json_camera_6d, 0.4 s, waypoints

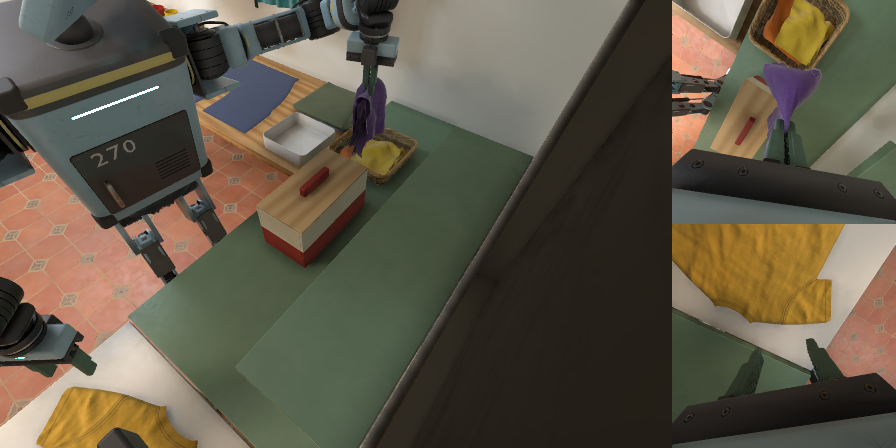R -477 258 601, 0 69 72, -100 3 -3, 61. L 82 -336 838, -1 64 77, 96 22 -17, 3. Base. Camera 817, 1 -63 -78
{"right": {"position": [-0.477, 0.258, 0.601], "rotation": [0.041, 0.720, -0.693, -0.999, 0.028, -0.030], "gripper": 0.061}, "left": {"position": [0.082, -0.336, 0.838], "rotation": [0.278, -0.738, 0.614, 0.960, 0.221, -0.169], "gripper": 0.003}, "base": [0.000, 0.000, 0.000]}

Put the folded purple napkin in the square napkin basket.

{"right": {"position": [-0.477, 0.258, 0.601], "rotation": [0.041, 0.720, -0.693, -0.999, 0.028, -0.029], "gripper": 0.061}, "left": {"position": [0.175, -0.387, 0.943], "rotation": [0.540, -0.644, 0.541, 0.841, 0.422, -0.338], "gripper": 0.006}, "base": [0.000, 0.000, 0.000]}
